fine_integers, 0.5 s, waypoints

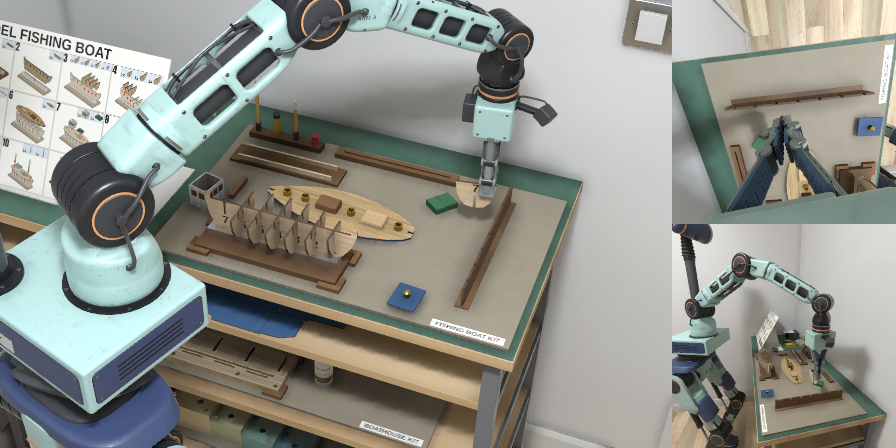R 626 -229 930, 1 0 -100, -90 -43 -1, 3. Camera -630 -931 2017, 60 49 -64, 64 -77 0
62601,-22909,93010,-26542,16697,-121,257

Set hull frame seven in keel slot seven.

51669,-8812,95438,-30273,8589,-59,1
